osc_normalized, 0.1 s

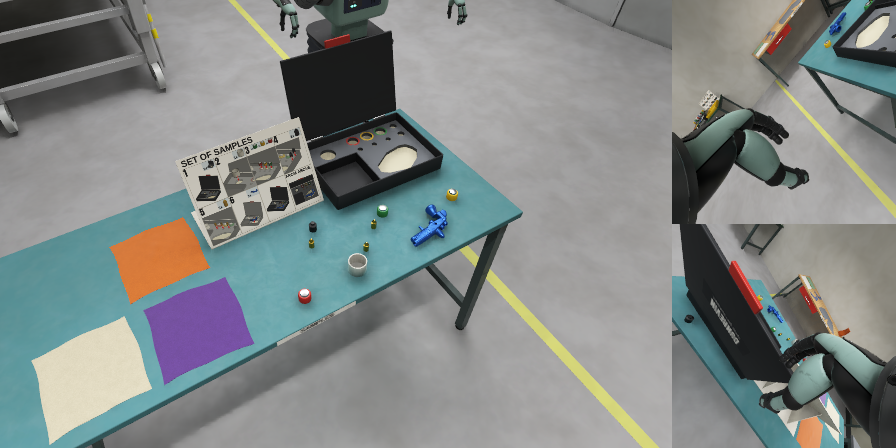R 328 -462 420, 3 -14 -99, 99 17 0, 50, tips 13 8 105, 17 71 105, 4 71 105. L 358 273 303, 0 0 -100, -100 0 0, 50, tips 13 -8 105, 18 -71 105, 4 -71 105. Base. Camera 1768 -1099 1180, -58 33 -75, 50 87 0

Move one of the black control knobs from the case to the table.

[0.001, -0.006, -0.002, 0.000, 0.000, 0.000, -0.25, 0.000, 0.000, 0.000, 0.000, 0.000, 0.000, 0.000, 0.000, 0.000, 0.001, -0.006, 0.001, 0.000, 0.000, 0.000, -0.24, 0.000, 0.000, 0.000, 0.000, 0.000, 0.000, 0.000, 0.000, 0.000, 0.000, 0.000, 0.000]
